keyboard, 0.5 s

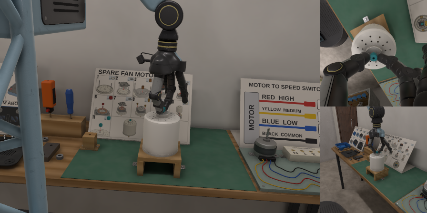R 27 278 850, 0 100 0, 49 0 87, 13, tips 0 -19 176, 30 107 170, 0 17 178, -30 106 170. Base. Camera 1285, 2 32 95, 100 -6 0

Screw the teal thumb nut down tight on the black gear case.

> w1 e27 x13
